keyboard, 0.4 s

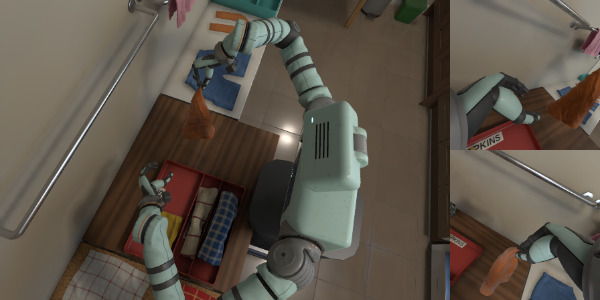R -21 655 477, -9 93 -35, -94 4 34, 0, tips 13 34 105, 17 40 105, 5 37 105. L -131 754 230, 46 51 73, 87 -8 -49, 45, tips 13 -11 105, 18 -68 105, 3 -68 105. Base. Camera 1024, 8 92 37, 100 -8 0

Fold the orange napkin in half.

R> d3 r7 w14 i12 L> d11 f21 w11 i4 q7 l6
